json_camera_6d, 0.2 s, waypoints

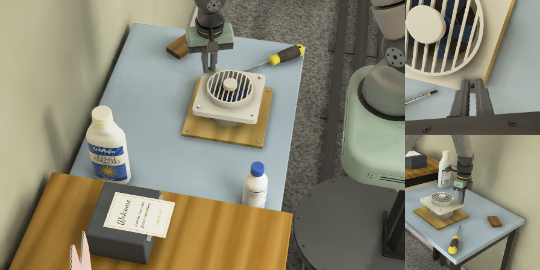R 17 -174 1589, 0 64 77, -99 12 -10, 8. Camera 1932, 0 -64 -77
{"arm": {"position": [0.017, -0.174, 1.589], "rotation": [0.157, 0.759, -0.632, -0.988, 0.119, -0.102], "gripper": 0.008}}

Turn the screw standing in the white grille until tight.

{"arm": {"position": [0.017, -0.174, 1.590], "rotation": [-0.672, 0.567, -0.477, -0.740, -0.517, 0.430], "gripper": 0.000}}
